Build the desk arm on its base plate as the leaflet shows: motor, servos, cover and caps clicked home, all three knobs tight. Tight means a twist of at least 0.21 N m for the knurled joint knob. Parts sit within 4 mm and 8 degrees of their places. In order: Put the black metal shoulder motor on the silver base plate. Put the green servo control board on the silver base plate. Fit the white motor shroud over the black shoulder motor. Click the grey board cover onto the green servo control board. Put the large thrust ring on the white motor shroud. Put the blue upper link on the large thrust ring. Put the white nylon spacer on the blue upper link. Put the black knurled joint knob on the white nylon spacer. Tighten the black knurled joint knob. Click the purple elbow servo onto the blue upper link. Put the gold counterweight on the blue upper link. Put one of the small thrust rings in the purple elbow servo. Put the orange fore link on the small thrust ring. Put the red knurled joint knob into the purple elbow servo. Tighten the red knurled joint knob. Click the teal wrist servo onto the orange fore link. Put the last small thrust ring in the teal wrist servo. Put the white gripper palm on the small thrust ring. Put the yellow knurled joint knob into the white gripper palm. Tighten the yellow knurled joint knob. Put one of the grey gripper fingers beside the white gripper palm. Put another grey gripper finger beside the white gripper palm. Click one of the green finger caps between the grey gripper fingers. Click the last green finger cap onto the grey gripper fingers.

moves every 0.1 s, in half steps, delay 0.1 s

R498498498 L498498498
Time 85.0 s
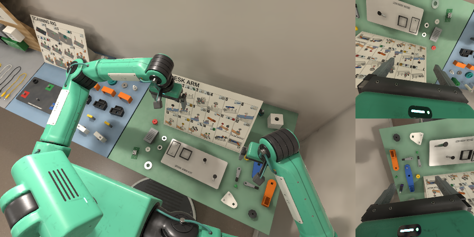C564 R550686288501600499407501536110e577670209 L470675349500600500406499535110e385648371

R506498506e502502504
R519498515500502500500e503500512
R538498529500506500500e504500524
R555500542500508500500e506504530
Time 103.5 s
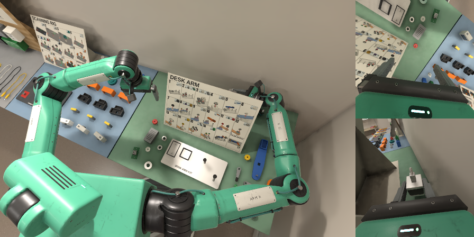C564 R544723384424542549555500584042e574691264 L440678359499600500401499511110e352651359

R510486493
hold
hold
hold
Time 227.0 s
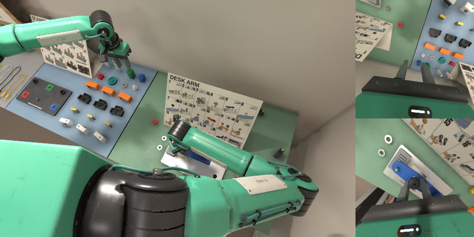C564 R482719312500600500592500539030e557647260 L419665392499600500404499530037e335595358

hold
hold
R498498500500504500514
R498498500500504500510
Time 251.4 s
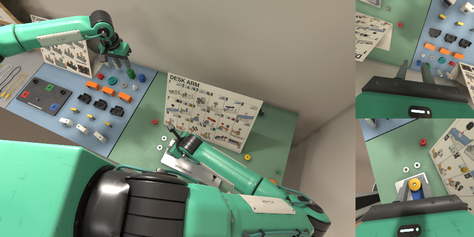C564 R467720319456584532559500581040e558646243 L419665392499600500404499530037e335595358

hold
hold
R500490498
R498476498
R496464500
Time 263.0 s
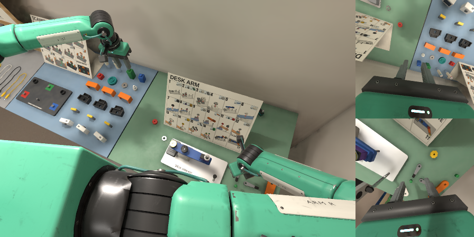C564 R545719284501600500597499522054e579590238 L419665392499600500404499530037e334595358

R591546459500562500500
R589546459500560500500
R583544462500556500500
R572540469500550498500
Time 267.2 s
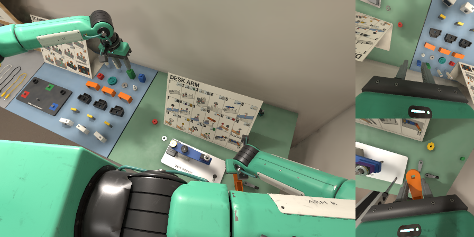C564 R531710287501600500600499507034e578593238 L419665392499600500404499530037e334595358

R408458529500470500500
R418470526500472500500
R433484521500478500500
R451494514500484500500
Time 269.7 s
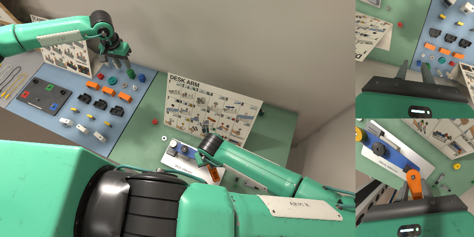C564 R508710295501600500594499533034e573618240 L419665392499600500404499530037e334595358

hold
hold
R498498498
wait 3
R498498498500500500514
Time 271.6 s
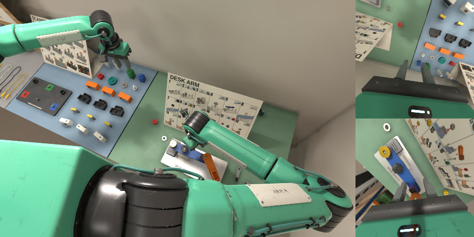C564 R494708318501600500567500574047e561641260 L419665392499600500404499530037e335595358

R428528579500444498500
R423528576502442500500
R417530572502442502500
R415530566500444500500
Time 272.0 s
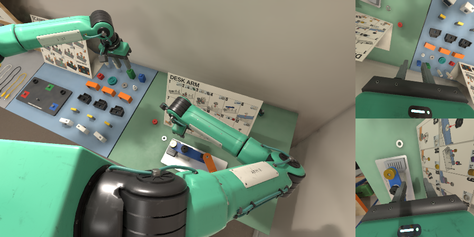C564 R479714335501600500532500595047e548651278 L419665392499600500404499530037e335595358

R410530561500444500500
R408530557502444500500
R409536549502446500500
R411542545502448500500
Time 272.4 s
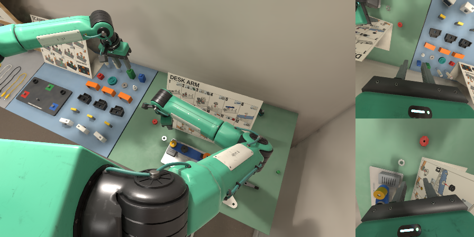C564 R460721348501600500491500600047e531656295 L419665392499600500404499530037e334595358

R421550538500454500500
R428554533500460502500
R444548524500470502500
R459534517502478502500
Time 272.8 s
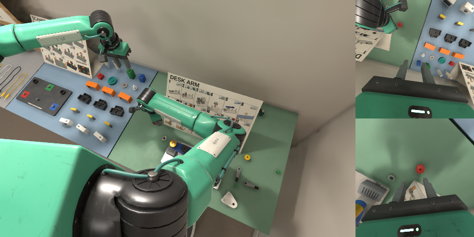C564 R443732356501600499460501592047e516658305 L419665392499600500404499530037e334595358

R478518508502488500500
hold
hold
hold
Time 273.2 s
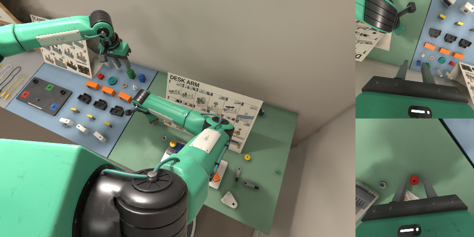C564 R439736358501600500453501588047e513658306 L419665392499600500404499530037e334595358

hold
hold
hold
R502500498
hold
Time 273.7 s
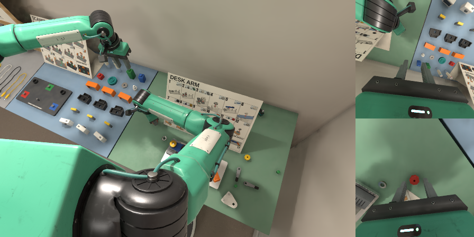C564 R440736358501600500453500588047e513658306 L419665392499600500404499530037e334595358

hold
hold
R500512498
R500526496
R500530496
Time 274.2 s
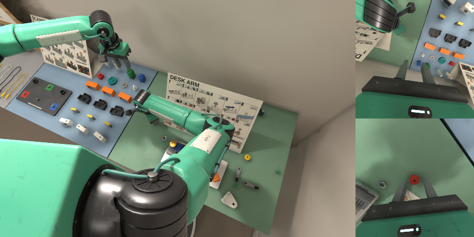C564 R440738358501600500453500588047e512659306 L419665392499600500404499530037e334595358

R500522498
R500510498
R500502498
hold
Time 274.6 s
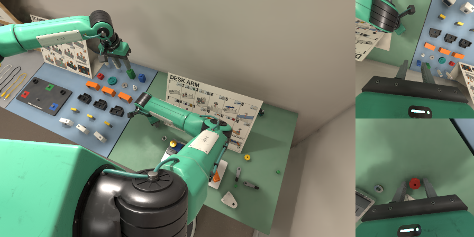C564 R440742358501600500453500588047e512660305 L419665392499600500404499530037e334595358

R500498498500498500460
R500498498500498500460
R500498498500500500460
R500498498500500500473
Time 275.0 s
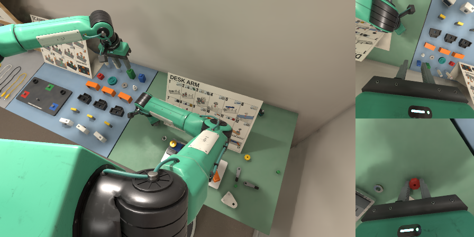C564 R440742358501600500453501588026e512660305 L419665392499600500404499530037e334595358

hold
hold
R502488496
R505476492500498500500
R517462483500492500500
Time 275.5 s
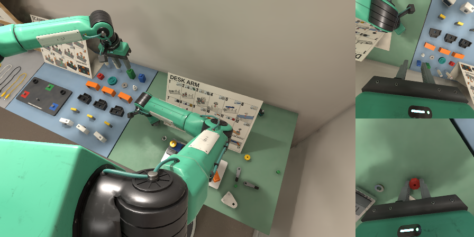C564 R440740357501600500452501588026e513659305 L419665392499600500404499530037e334595358

R532454472500486500500
R549450458500478500500e565480479
R560450447500472500500
R568450439500470500500
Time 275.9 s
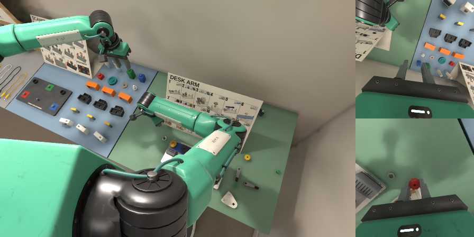C564 R450730350501600501439500580026e526655301 L419665392499600500404499530037e334595358

R568450437498470498500
R569452435498468498500
R572452437498468500500
R572454437500468500500
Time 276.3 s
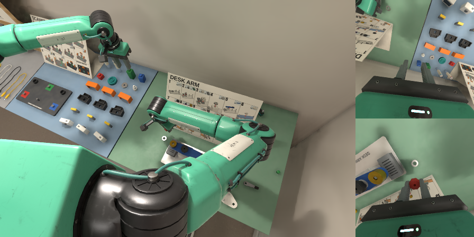C564 R464720337501600501423500564026e544645293 L419665392499600500404499530037e334595358

R572456437500468500500
R571456435498466500500
R571456435498466498500
R571458435500468498500
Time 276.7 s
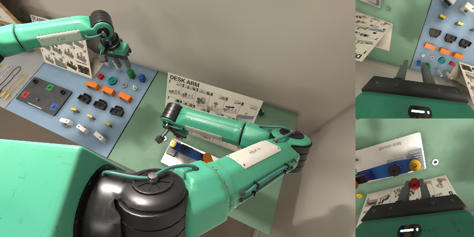C564 R480711324501600500410501544026e559633282 L419665392499600500404499530037e334595358

R569460435500468500500
R571462435500466500500
R571466435500466500500
R568474437498468500500
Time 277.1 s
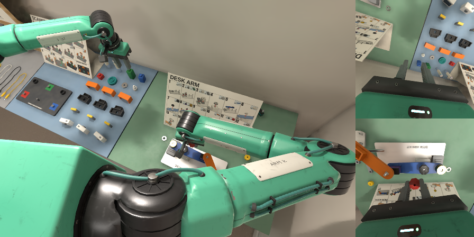C564 R495703310501600501402500520026e571618267 L419665392499600500404499530037e334595358

R560484443498472498500
R547494454500478498500
R534500467500484500500
R517500483
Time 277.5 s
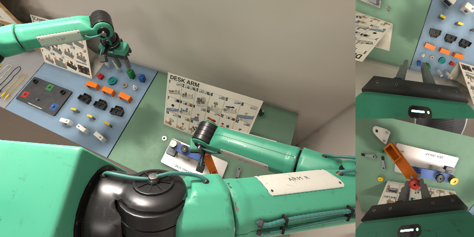C564 R506702301501600501400501503026e576607255 L419665392499600500404499530037e334595358

hold
R498498498500500498500
hold
hold
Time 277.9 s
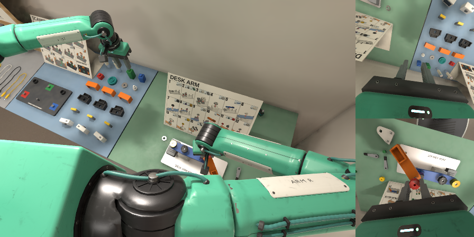C564 R507702300501600500400501502026e576607254 L419665392499600500404499530037e334595358

hold
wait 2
R496498498
hold
hold
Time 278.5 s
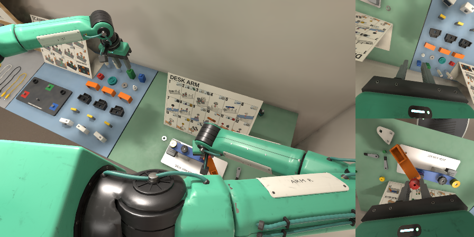C564 R506702300501600500400501502026e576607255 L419665392499600500404499530037e334595358

hold
R498500498
R498500500502502500500
R496502500
R496504498
R498506498502500500500
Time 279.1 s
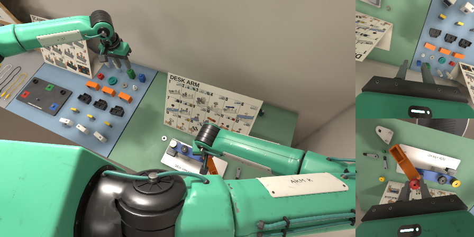C564 R506702300501600501400501503026e576607255 L419665392499600500404499530037e334595358

R498506498
R498508498
R498508498
R498508498
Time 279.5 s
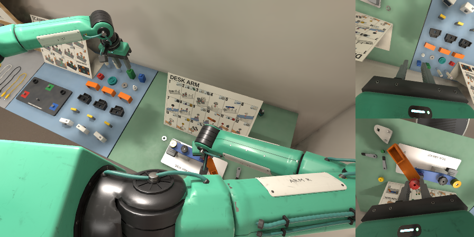C564 R506704300501600502400501503026e576608255 L419665392499600500404499530037e334595358

R498512498
R498510498
R498508498
R496506500
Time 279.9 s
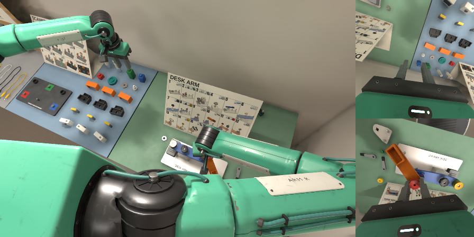C564 R506706300501600501400501503026e576609255 L419665392499600500404499530037e335595358

hold
hold
hold
R496506500500546500500
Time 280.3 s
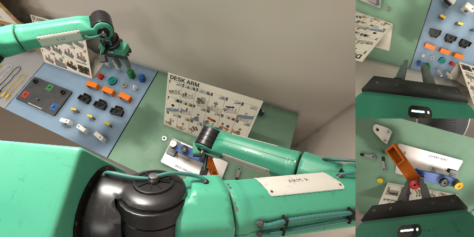C564 R506706300501600501400501503026e576609255 L419665392499600500404499530037e335595358

R496506500502592502500
R496506498502612502500
R496506500502614502500
R496506500502616502500
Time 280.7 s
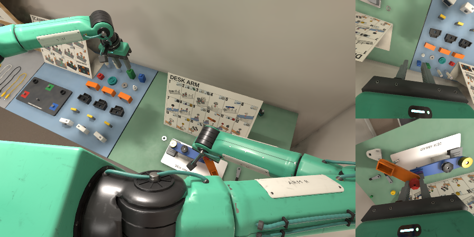C564 R507706300502600501427500568026e576610254 L419665392499600500404499530037e335595358

R496506500502616502500
R496506500502614502500
R494506500502614502500e498510498
R494506500504614502500
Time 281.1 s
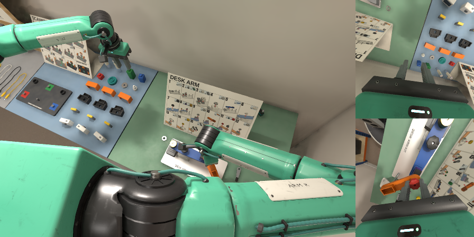C564 R507706300502600500500500600026e575612252 L419665392499600500404499530037e335595358

R494506502504616502500
R494506502504614502500
R496506502504614502500
R496506502504614502500
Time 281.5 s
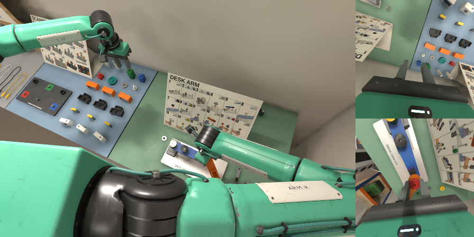C564 R507706300502600500573499568026e575613251 L419665392499600500404499530037e335595358

R496506502504616502500e498508496
R496506502504616502500
R496506502504616502500
R496506502504614502500
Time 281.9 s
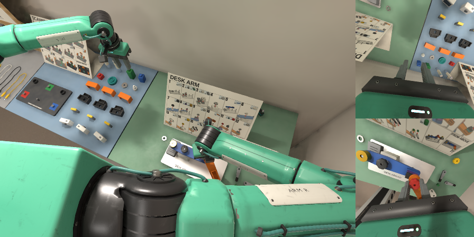C564 R506706300501600500600499492026e575614249 L419665392499600500404499530037e335595358

R496506502504616500500
R496506502504614500500
R496506502504614502500
R498506502502614502500e496512494
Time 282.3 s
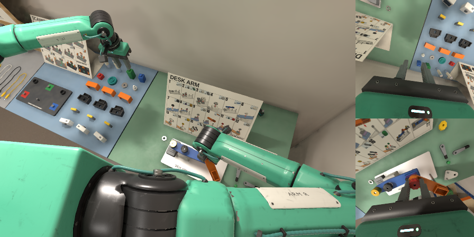C564 R506706300501600501562500422026e574617247 L419665392499600500404499530037e335595358

R498506502502616502500
R498506502502616502500
R498506502504606502515
R498506502504568500513
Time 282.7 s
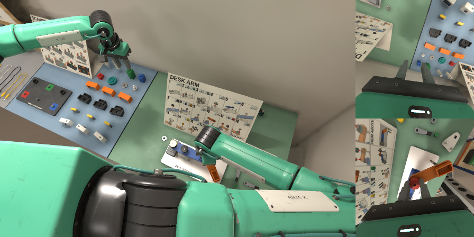C564 R506707300501600501487501401035e573619245 L419665392499600500404499530037e335595358

R498504500502528500500
hold
R496496496500494500500
R496496498500456500500
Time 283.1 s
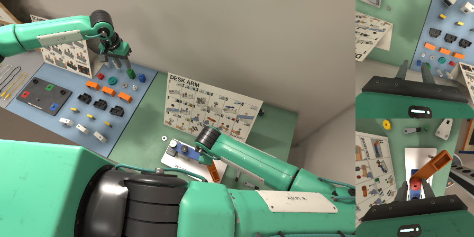C564 R506707300501600501476501403039e573620245 L419665392499600500404499530037e334595358

R498498498500416500500
R500498498502396498500e503486516
R498498498502392498500
R498498500500392498500
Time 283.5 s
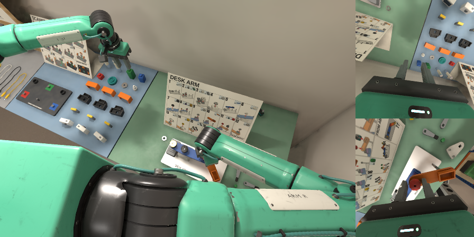C564 R506707300501600502542501409039e574617247 L419665392499600500404499530037e334595358

R498498498500392498500
R498498498500392498500
R498498496500392498500
R498498498500390498500
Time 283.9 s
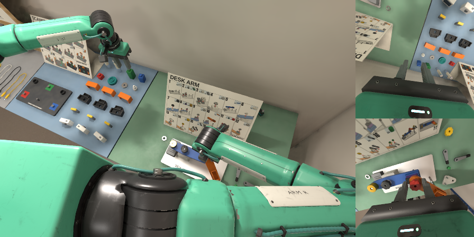C564 R506707300501600502594500465039e574616248 L419665392499600500404499530037e334595358

R498498498500392498500
R498498498500392498500
R498500498500392498500e503490514
R498498498500392498500
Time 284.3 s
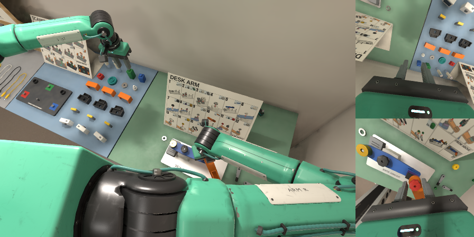C564 R506707300501600502591498542039e575614250 L419665392499600500404499530037e334595358

R498498498500392498500
R498498498500392498500
R498498498500392498500
R498498498500394498500
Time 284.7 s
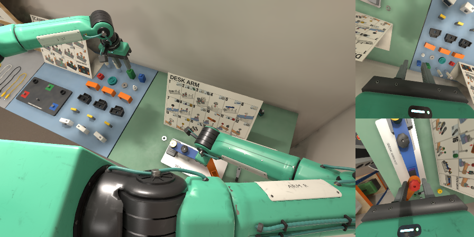C564 R506707300501600502534498594039e575613252 L419665392499600500404499530037e335595358

R498498498500394498500
R498498498498392498500
R498498498498392498500
R498498498500392498500
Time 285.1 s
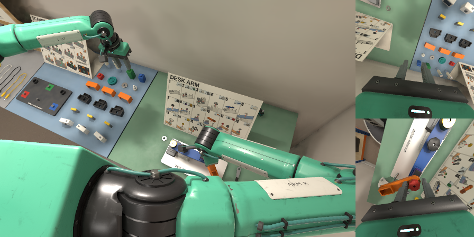C564 R506707300501600501458499591039e575612253 L419665392499600500404499530037e335595358

R498498498500390498500
R498498498500392498500e501492514
R498500498500392498500
R500498498500392498500
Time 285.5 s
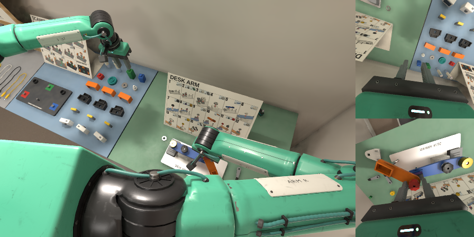C564 R506707300501600502406500534039e576610255 L419665392499600500404499530037e335595358

R498498498500392498500
R498498498500394498500
R498498498500400498500
R498498498500436498500
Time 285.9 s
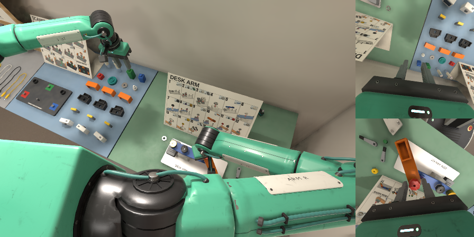C564 R506707300501600502409502459039e576609256 L419665392499600500404499530037e335595358

hold
R498498498500496500500
hold
hold
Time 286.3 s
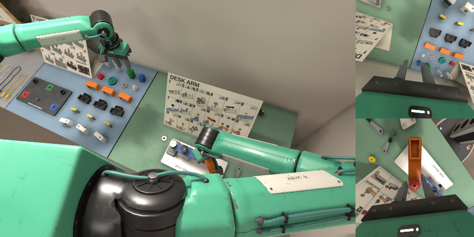C564 R506707300501600502414502449039e576609256 L419665392499600500404499530037e334595358

R498492498498488500500
R498488496496476500500
R498490496498474498500
R498496496498480498500
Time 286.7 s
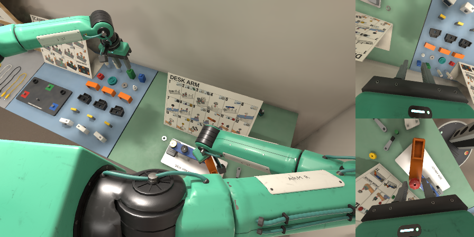C564 R506706300501600500421501439039e576608256 L419665392499600500404499530037e334595358

R498498498500488500500
hold
hold
R498498498500500500461
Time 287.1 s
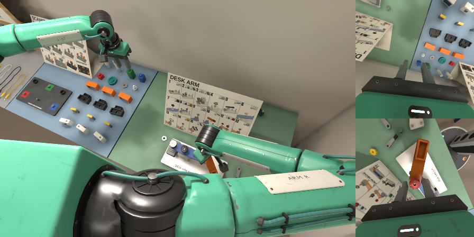C564 R506706300501600500424501435039e576608256 L419665392499600500404499530037e334595358

hold
hold
hold
R498498498500508500500
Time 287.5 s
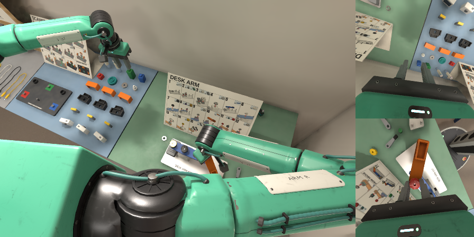C564 R506706300501600500424500435026e576608256 L419665392499600500404499530037e334595358

R498498498500544500500
R498498498500584498500
R498498498500606498500e500504502
R498498498500612500500
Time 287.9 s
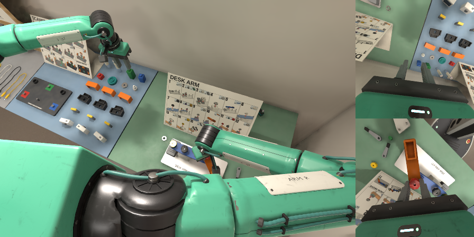C564 R506706300501600500402501479026e576608256 L419665392499600500404499530037e334595358

R498498498500612500500
R498498498500612498500
R498498498500612498500
R498498498500610500500
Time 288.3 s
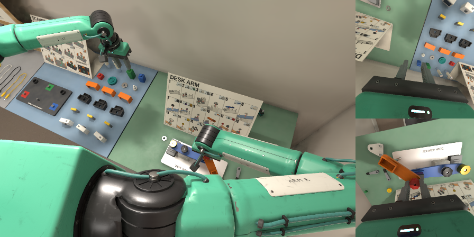C564 R506706300501600500418501557026e576610254 L419665392499600500404499530037e334595358

R498498498500610500500
R498498498500612498500
R498498498500612498500
R498498498500612500500e500502500
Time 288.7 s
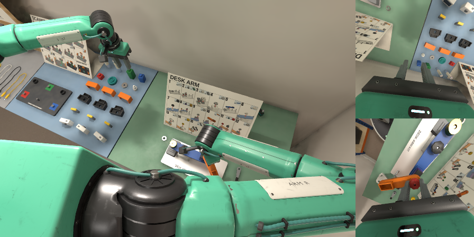C564 R506706300501600500484500599026e575611253 L419665392499600500404499530037e334595358

R498498498500610500500
R498498498500610500500
R498498498500612500500
R498498498500612500500
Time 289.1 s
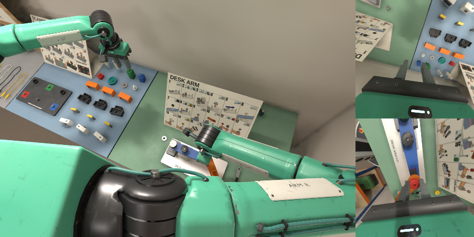C564 R506706300501600500560500580026e575612252 L419665392499600500404499530037e334595358

R498498498500612500500
R498498498500610500500
R498498498500612500500
R498498498500612500500
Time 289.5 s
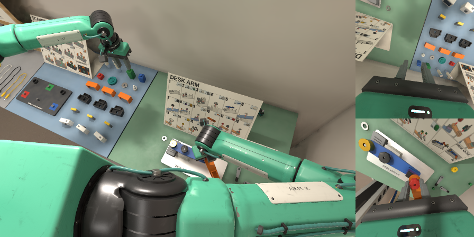C564 R506706300501600500599499512026e575614250 L419665392499600500404499530037e334595358

R498498498500612500500
R498496498500612500500e498506498
R498496498500610500500
R498496498500610500500
